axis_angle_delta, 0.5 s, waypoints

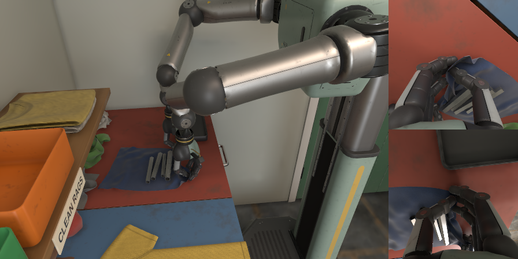R 490 -141 820, -6 1 -100, -100 3 6, 0, tips 0 -4 142, 23 2 143, 0 12 147, -23 2 144. L 461 23 822, -1 0 -100, 89 45 -1, 0, tips 0 1 141, 23 -1 143, 0 -13 148, -23 -3 143. Base. Camera 477 799 1511, -5 -84 -54, -100 8 -3

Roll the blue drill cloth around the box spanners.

right position: -1.5 -0.2 1.2; rotation: 0.08 -0.99 -0.15 3.1; thumb: 0.0 0.9 -0.5; index: 0.0 -0.1 0.0; middle: 0.0 -1.2 -0.4; ring: 0.0 -0.2 -0.1
left position: -0.3 0.8 0.5; rotation: 0.03 -0.11 -0.99 10.3; thumb: 0.0 -0.7 -0.4; index: 0.0 0.0 0.0; middle: 0.0 1.2 -0.5; ring: 0.0 0.1 0.0
